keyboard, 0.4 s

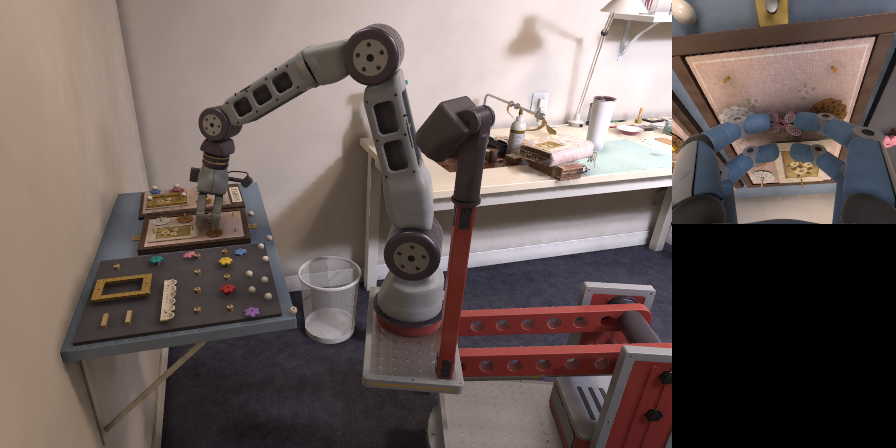R -313 540 1100, -22 97 -5, 17 -1 -98, 22, tips 18 -21 131, 18 17 131, -18 13 129, -18 -13 129. Base. Camera 1382, 0 44 90, 100 0 0

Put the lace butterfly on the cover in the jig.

> z4 thumb 0 -3 1 index 0 3 0 middle 0 3 0 ring 0 -3 0
